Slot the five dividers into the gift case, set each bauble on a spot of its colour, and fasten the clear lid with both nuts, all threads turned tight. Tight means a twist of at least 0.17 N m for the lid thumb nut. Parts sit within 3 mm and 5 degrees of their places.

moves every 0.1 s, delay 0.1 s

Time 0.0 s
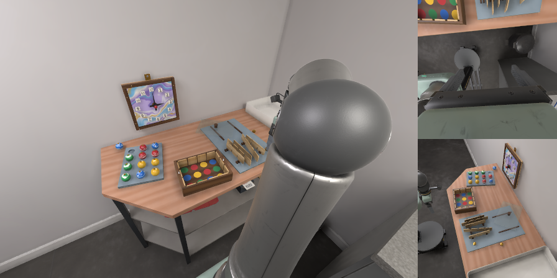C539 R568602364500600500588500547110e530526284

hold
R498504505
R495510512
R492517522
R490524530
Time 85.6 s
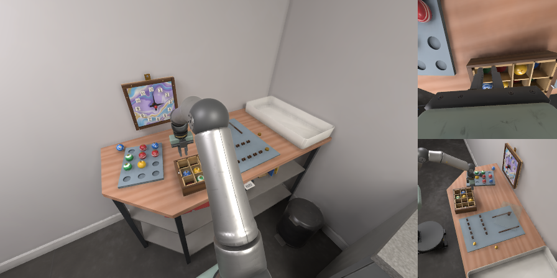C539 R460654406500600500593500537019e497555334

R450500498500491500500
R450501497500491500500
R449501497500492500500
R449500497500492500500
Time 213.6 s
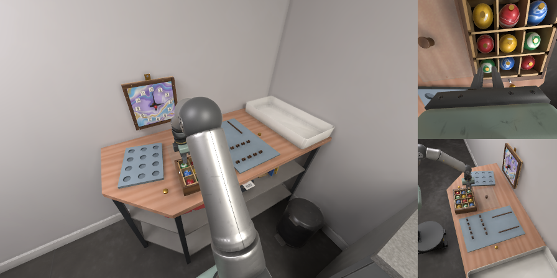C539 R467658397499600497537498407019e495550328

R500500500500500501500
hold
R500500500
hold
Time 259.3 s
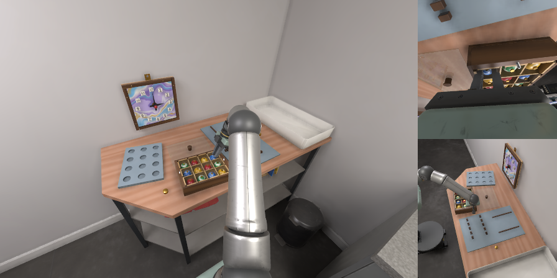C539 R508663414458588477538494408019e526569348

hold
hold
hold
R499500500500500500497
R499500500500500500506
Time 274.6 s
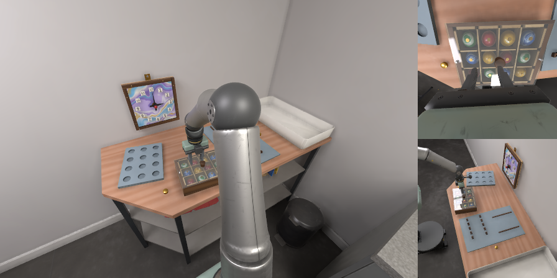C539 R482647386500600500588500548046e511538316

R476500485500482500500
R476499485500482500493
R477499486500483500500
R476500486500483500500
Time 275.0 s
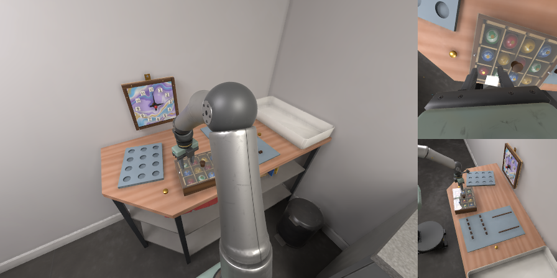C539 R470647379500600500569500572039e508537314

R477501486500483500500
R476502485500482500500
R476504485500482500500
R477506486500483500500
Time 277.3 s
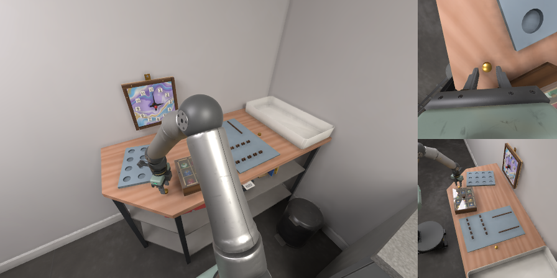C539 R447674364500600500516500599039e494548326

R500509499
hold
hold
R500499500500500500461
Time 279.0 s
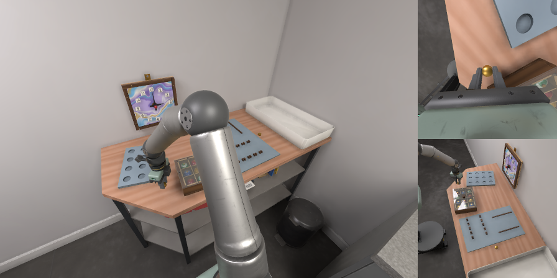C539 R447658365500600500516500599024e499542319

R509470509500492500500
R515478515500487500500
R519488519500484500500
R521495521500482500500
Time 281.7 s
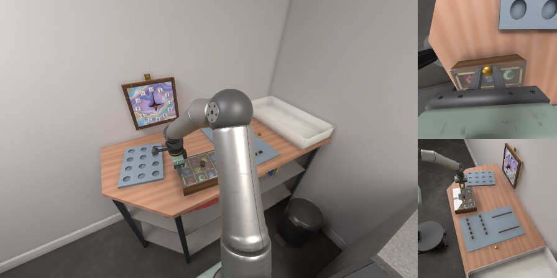C539 R464658381500600500470500595024e511545326

R500500500500531500500
R500500500500542500500
R500500500500549500500
R500500500500553500500
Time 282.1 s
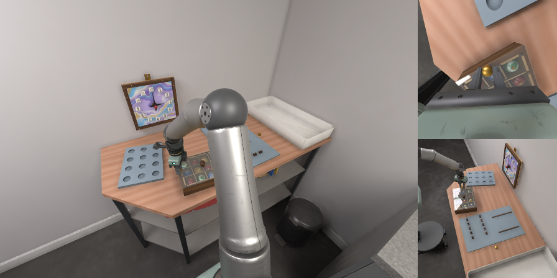C539 R464658381500600500527500596024e506543324

R500500500500553500500
R500500500500553500500
R500500500500553500500
R500500500500554500500
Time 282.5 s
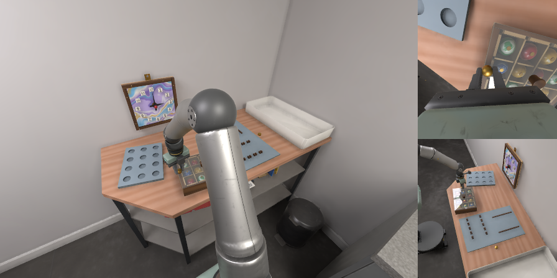C539 R464658381500600500589500547024e500542320

R500500500500554500500
R500500500500553500500
R500500500500553500500
R500500500500554500500
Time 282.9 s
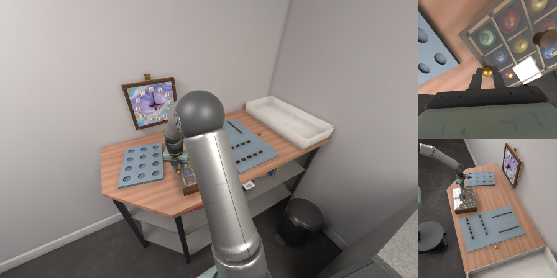C539 R464658381500600500594500467024e494542317

R500500500500553500500
R500500500500553500500
R500500500500554500500
R501500500500554500500
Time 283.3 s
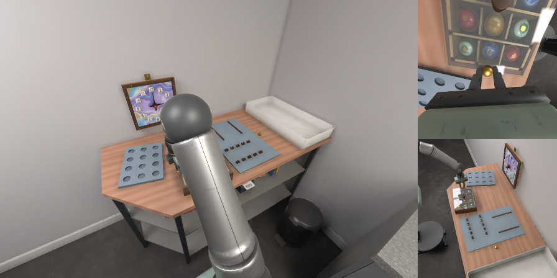C539 R464658381500600500540500408024e487543314

R501500500500553500500e489502494
R501500500500553500500
R501500500500553500500
R501500500500553500500
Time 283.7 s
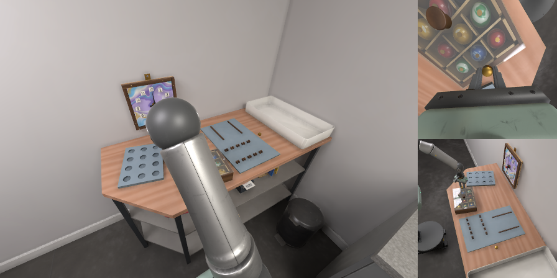C539 R464658381500600500451500413024e482544311

R501500500500552500500
R501500500500543500500
R500500500500531500500
R500500500500517500500
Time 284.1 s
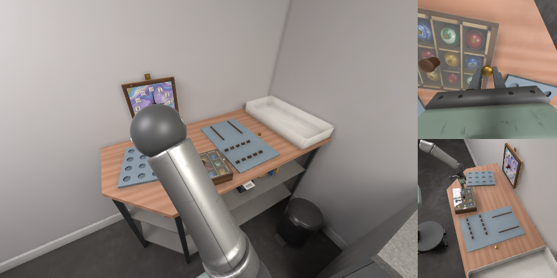C539 R464658381500600500413500451024e476545309

hold
R501500500500501500500
hold
R500500500500500500512
hold
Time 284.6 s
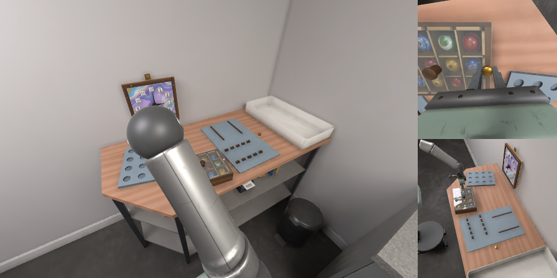C539 R464658381500600500410500456024e475546309

hold
R500500499
R500500499500498500500
R500500500500486500500
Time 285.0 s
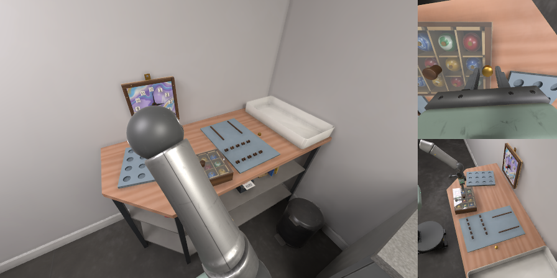C539 R464658381500600500411500455036e476545309

R500500500500471500500
R501500501500459500500
R500500500500451500500
R500500500500448500500
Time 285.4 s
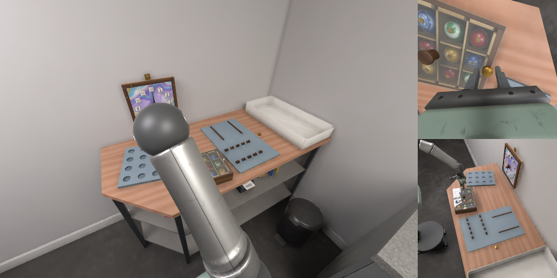C539 R464658381500600500442500418036e480544311

R500500500500447500500
R500500500500447500500
R500500500500447500500
R500500500500447500500
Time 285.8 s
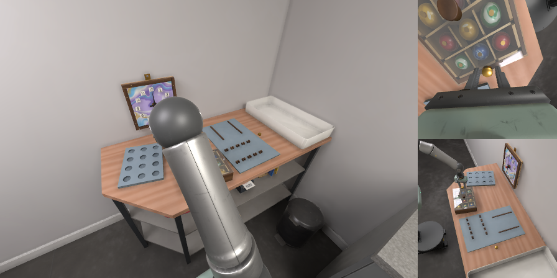C539 R464658381500600500519500402036e487543314

R500500500500447500500
R500499500500447500500e517498508
R500499500500447500500
R500500500500447500500
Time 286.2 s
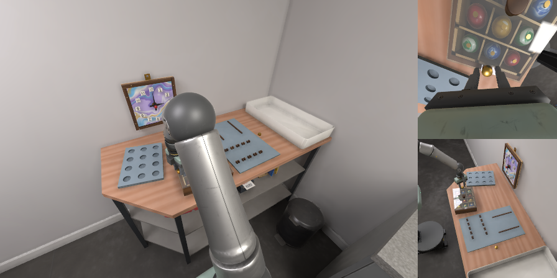C539 R464658381500600500590500456036e493542317

R499500500500447500500
R500500500500447500500
R501500500500447500500
R500500500500447500500
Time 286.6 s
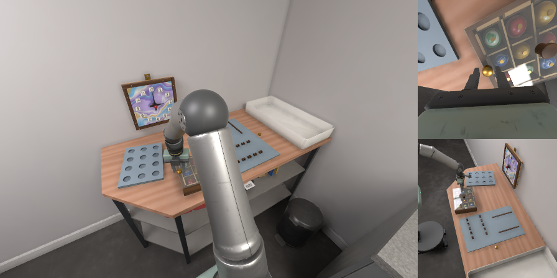C539 R464658381500600500594500535036e499542320

R500500500500447500500
R500500500500447500500
R500500500500447500500
R500501500500447500500
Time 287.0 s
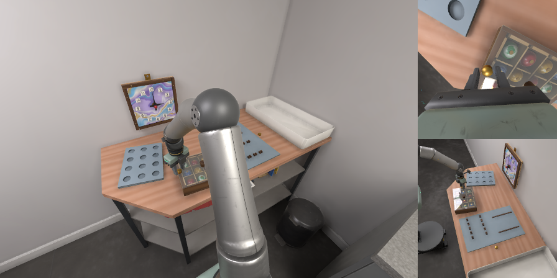C539 R464658381500600500539500592036e505543323

R500501500500447500500
R500500500500447500500
R500499500500447500500
R500500500500447500500
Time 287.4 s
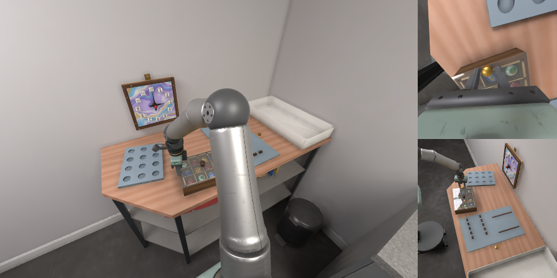C539 R464658381500600500460500592036e511545327

R500501500500447500500e517506510
R500500500500448500500
R500500500500450500500
R500500500501458500500
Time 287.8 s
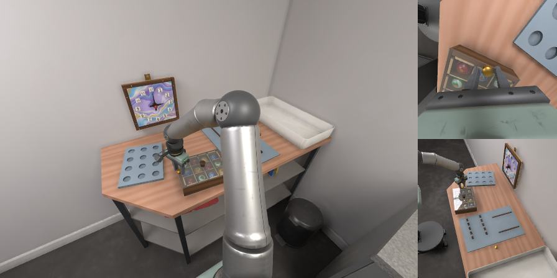C539 R464658381500600500407500536036e518548331

R500500500500469500500
R500500500500483500500
hold
hold
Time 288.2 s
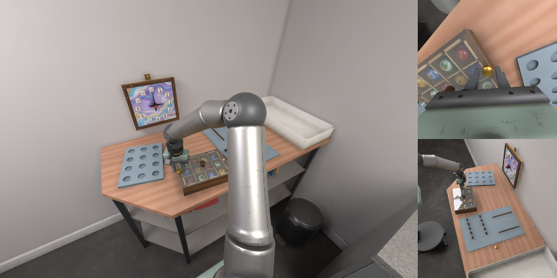C539 R464658381500600500400500506036e521549332

R500500500500500500485
hold
hold
hold
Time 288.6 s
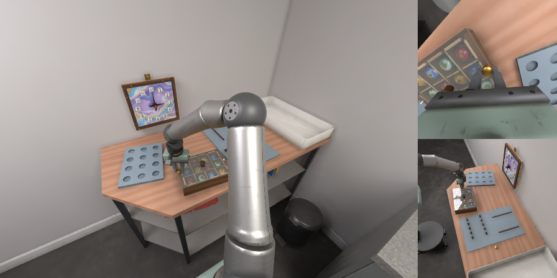C539 R464658381500600500400500506025e521549332

R500500500500503500495
R500500500500515500500
R500500500500528500500
R500500500500541500500
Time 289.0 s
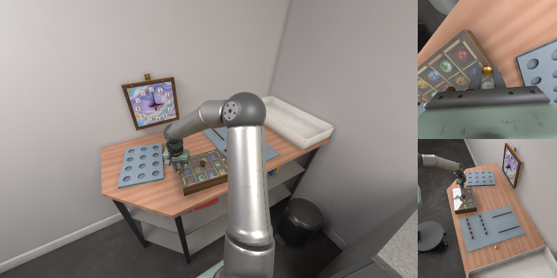C539 R464658381500600500402500522024e519548331

R500500500500549500500
R500500500500552500500
R500500500500553500500
R500500500500553500500
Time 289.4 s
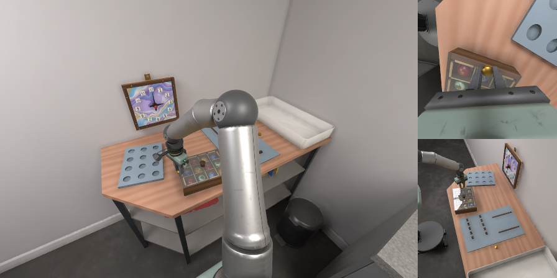C539 R464658381500600500452500588024e512545327

R500500500500553500500
R500500500500553500500
R499500500500553500500
R499500500500553500500
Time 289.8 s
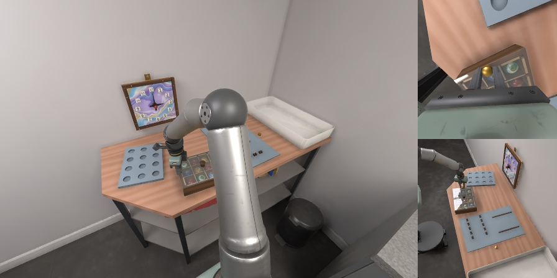C539 R464658381500600499531500595024e505543323

R499500500500553500500e490498494
R500500500501553500500
R500500500501553500500
R500500500500553500500
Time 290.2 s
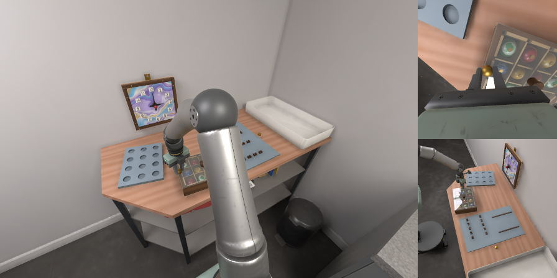C539 R464658381500600500590500543024e500542320

R500500500500553500500
R500500500500553500500
R500500500500553500500
R500500500500553500500
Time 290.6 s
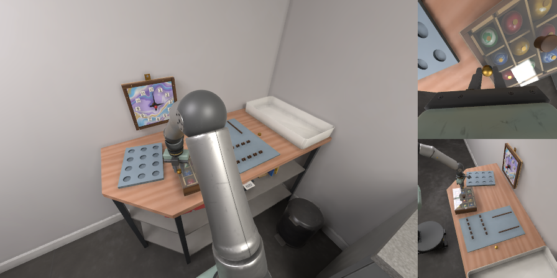C539 R464658381500600500597500474024e494542317

R500500500500553500500
R500500500500553500500
R500500500500553500500
R500500500500553500500
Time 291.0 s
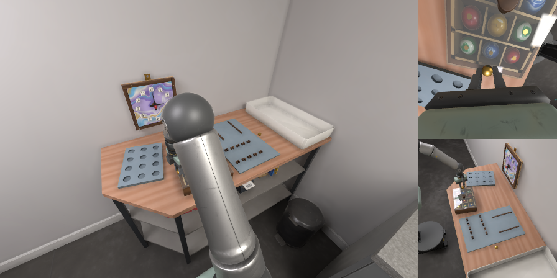C539 R464658381500600500547500412024e488543314

R500500500500553500500
R500500500500553500500
R500500500500553500500
R500500500500552500500
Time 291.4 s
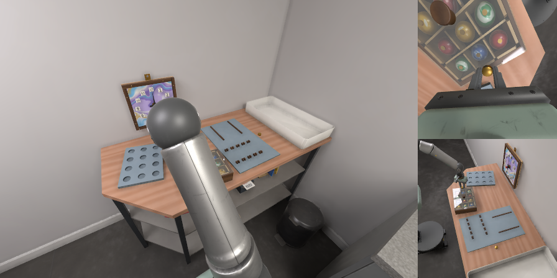C539 R464658381500600500468500405024e481544311

R500500500500550500500
R500500500500542500500
R500500500500531500500
R500500500500517500500
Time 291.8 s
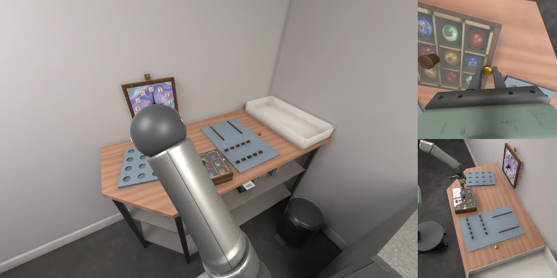C539 R464658381500600500413500451024e475546309

hold
hold
R500500500500500500512
hold
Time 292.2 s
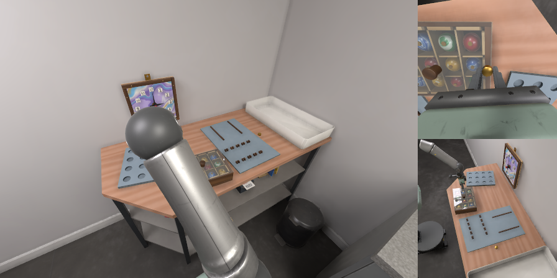C539 R464658381500600500410500455037e475546309

hold
hold
R500500500500498500500
R500500500500486500500e508497503
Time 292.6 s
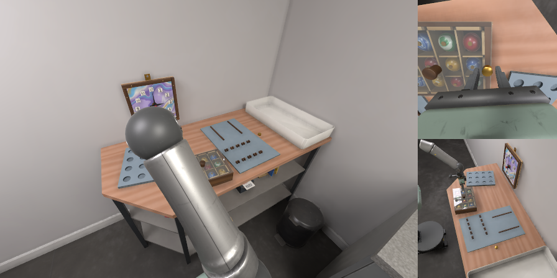C539 R464658381500600500411500454036e475546309

R500500500500473500500
R501500500500462500500
R500500500500454500500
R500500500500450500500
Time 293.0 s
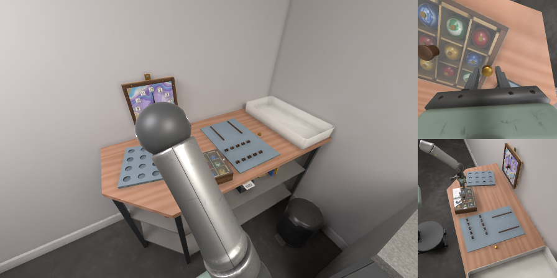C539 R464658381500600500448500415036e480544311

R500500500500449500500
R500500500500449500500
R500500500500449500500
R500500500500449500500
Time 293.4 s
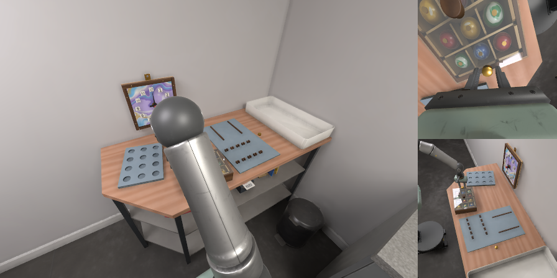C539 R463658381500600500533500405036e486543314

R500500500500449500500
R500500500500450500500
R500500500500450500500
R500500500500449500500
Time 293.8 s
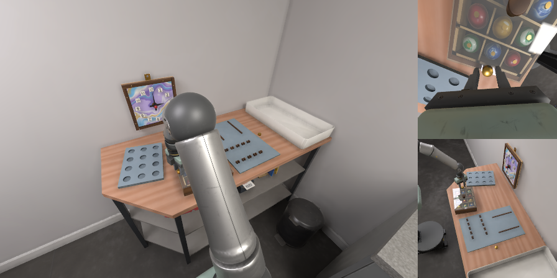C539 R464658381500600500589500455036e492542317

R500499500500449500500
R500499500500449500500
R500500500500449500500
R500501500500449500500
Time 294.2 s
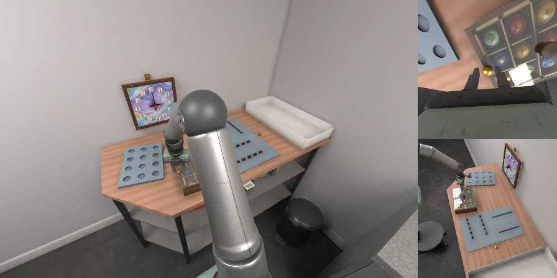C539 R463658381499600500595500532036e498542319

R500500500500449499500
R500500499500450499500
R500500500500450500500
R500500500499449500500e517503510
